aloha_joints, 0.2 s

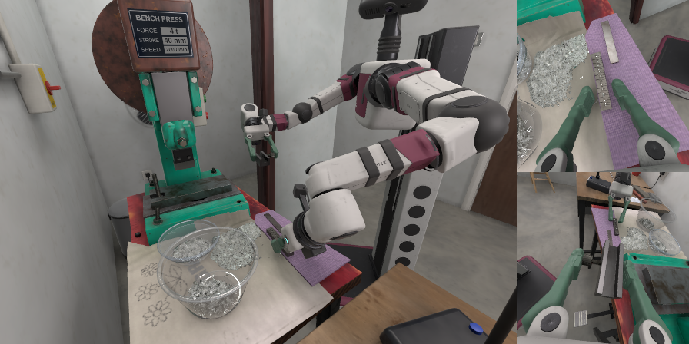R joints 63 -14 31 -118 90 -91, 431 201 141, -41 76 -50, 88 47 0, 60. L joints -20 82 87 129 -57 -82, 330 489 30, 41 -53 -74, -78 -62 0, 31. Torso joints 656. Camera 291 914 393, 20 -89 -40, -98 -21 -4
[-0.345, 1.436, 1.512, 2.257, -0.993, -1.432, 0.31, 1.103, -0.244, 0.538, -2.064, 1.573, -1.585, 0.60, 0.656]

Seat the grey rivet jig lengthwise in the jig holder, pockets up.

[-0.327, 1.408, 1.504, 2.223, -1.010, -1.428, 0.31, 1.099, -0.244, 0.547, -2.063, 1.576, -1.582, 0.47, 0.656]
